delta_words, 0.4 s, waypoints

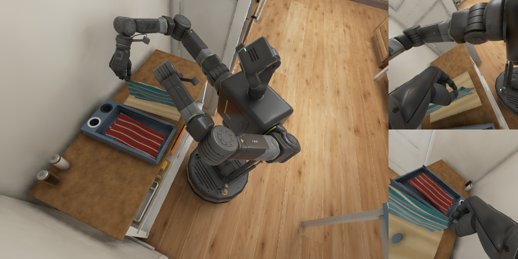R -258 637 657, 4 100 0, -31 1 -95, 0, tips 14 37 124, 17 50 125, 6 45 63, -10 43 56, -22 41 51. L -20 636 595, 1 100 0, -18 0 -98, 0, tips 14 -41 123, 17 -55 124, 6 -45 63, -10 -43 56, -22 -42 51. Base. Camera 834, 8 85 53, 100 -9 0

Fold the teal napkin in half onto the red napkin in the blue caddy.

R away 2 tipaway 0t502513495i502488495m500499500r500500501l500500500 L right 1 away 2 tipaway 0t502489496i501509497r500500500l500500500 B500500500
